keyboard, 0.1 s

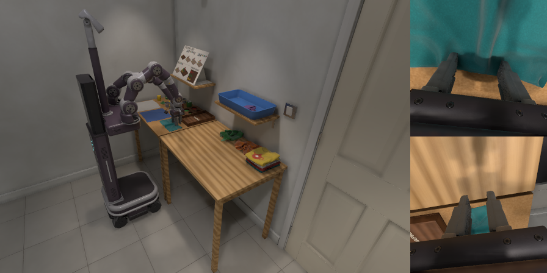R -201 828 1635, -5 99 9, -84 1 -54, 27. L -254 938 1851, 0 100 0, -54 0 84, 63. Base. Camera 951, 1 50 86, 100 -2 0

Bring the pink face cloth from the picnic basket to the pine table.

L> r9
